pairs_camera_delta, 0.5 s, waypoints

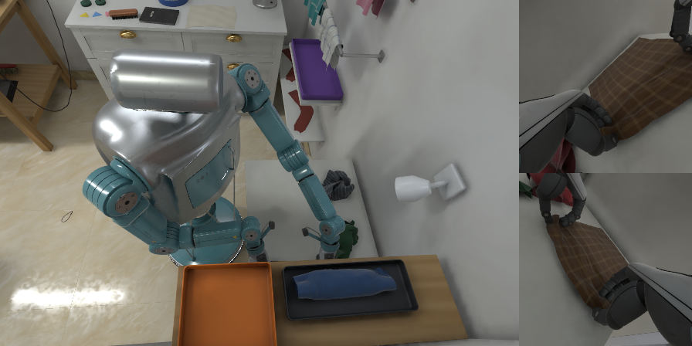R 13 366 1025, -8 51 86, 40 80 -44, 23, tips 16 29 123, 21 65 124, 4 69 125. L 227 374 1039, -8 51 86, -7 -86 50, 21, tips 16 -31 123, 21 -66 124, 4 -68 124. Base. Camera 1079, 8 -51 -86

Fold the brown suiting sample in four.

R: position x=+0 y=+4 z=+0 rotation rx=-0.1 ry=-0.2 rz=-0.1 grip=-10 thumb thumb_x=+0 thumb_y=+6 thumb_z=+0 index index_x=+0 index_y=-5 index_z=+0 middle middle_x=+0 middle_y=-5 middle_z=+0 | L: position x=+0 y=+3 z=+0 rotation rx=+0.3 ry=+0.0 rz=-0.3 grip=-7 thumb thumb_x=+0 thumb_y=-4 thumb_z=+0 index index_x=+0 index_y=+3 index_z=+0 middle middle_x=+0 middle_y=+3 middle_z=+0 | base forward=+0 left=+0 turn_left=+0.0
